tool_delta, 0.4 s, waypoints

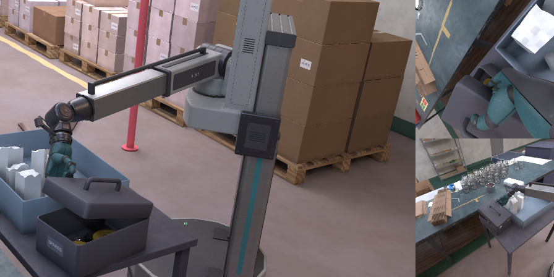R -291 772 1553, 58 12 -81, -36 93 -11, 39, tips 15 8 122, 15 88 122, 6 37 87, -8 31 78, -18 32 70. Camera 963, 5 35 93, 99 -14 0

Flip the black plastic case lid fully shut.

R483525503481501513499t500501500i500497501m500499500r500500500l500500501
